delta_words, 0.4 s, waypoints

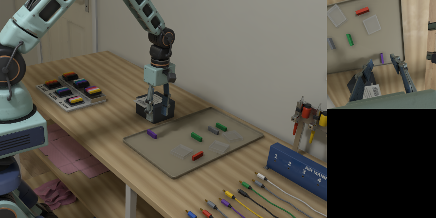R 16 656 1270, 0 100 1, -71 1 -70, 60. Base. Camera 1533, 3 45 89, 100 -6 0

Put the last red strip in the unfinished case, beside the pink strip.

R right 115 down 13 near 86 ccw 1
